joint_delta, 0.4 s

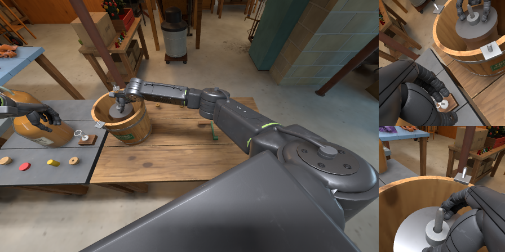R joints 66 11 -73 69 45 -45 73, 648 89 229, 1 56 -83, 100 0 1, 50, tips 13 8 105, 20 69 105, 6 72 105, -8 34 55, -18 33 50. L joints 109 58 -114 90 99 -59 5, 561 300 313, -22 8 -97, -88 42 23, 23, tips 13 -21 105, 18 -56 106, 4 -57 106, -11 -57 103, -23 -59 92. Torso joints 753. Base. Camera 119 -29 691, 50 -25 -83, -44 -90 0

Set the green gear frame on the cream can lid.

R515522511534516474498501t500500500i500500500m500499500r500500500l500500499 Lt500500500m499500500r500499500l500500500 B500500500
